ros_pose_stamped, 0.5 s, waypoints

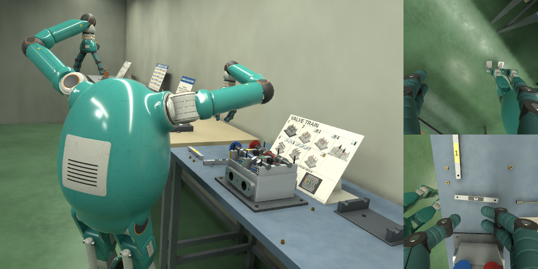R 466 -246 1090, -4 9 -99, 72 -69 -9, 30, tips 0 -24 145, 12 23 146, -12 23 147. L 337 429 1256, 0 0 -100, 0 -100 0, 126, tips 0 75 145, 12 -74 147, -12 -74 147. Base. Camera -1069 -713 1400, 91 34 -24, 36 -93 7
right_pose: {position: {x: 0.4663, y: -0.2457, z: 1.0903}, orientation: {x: -0.919, y: -0.390, z: 0.001, w: 0.050}}
right_gripper: {position: 0.0304}
right_thumb: {thumb_x: 0.0000, thumb_y: -0.0242, thumb_z: 0.1455}
right_index: {index_x: 0.0115, index_y: 0.0234, index_z: 0.1464}
right_middle: {middle_x: -0.0115, middle_y: 0.0231, middle_z: 0.1467}
left_pose: {position: {x: 0.3369, y: 0.4291, z: 1.2559}, orientation: {x: 1.000, y: 0.000, z: 0.002, w: 0.001}}
left_gripper: {position: 0.1261}
left_thumb: {thumb_x: 0.0000, thumb_y: 0.0751, thumb_z: 0.1454}
left_index: {index_x: 0.0115, index_y: -0.0741, index_z: 0.1465}
left_middle: {middle_x: -0.0115, middle_y: -0.0741, middle_z: 0.1465}
base: {forward: 0.0000, left: 0.0000, turn_left: 0.000}

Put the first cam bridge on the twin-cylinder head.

right_pose: {position: {x: 0.4777, y: -0.2159, z: 1.0732}, orientation: {x: -0.790, y: -0.612, z: -0.011, w: 0.041}}
right_gripper: {position: 0.0300}
right_thumb: {thumb_x: 0.0000, thumb_y: -0.0245, thumb_z: 0.1455}
right_index: {index_x: 0.0115, index_y: 0.0225, index_z: 0.1460}
right_middle: {middle_x: -0.0115, middle_y: 0.0221, middle_z: 0.1463}
left_pose: {position: {x: 0.3373, y: 0.4292, z: 1.2556}, orientation: {x: 1.000, y: 0.000, z: 0.001, w: 0.001}}
base: {forward: -0.0002, left: -0.0003, turn_left: 0.000}
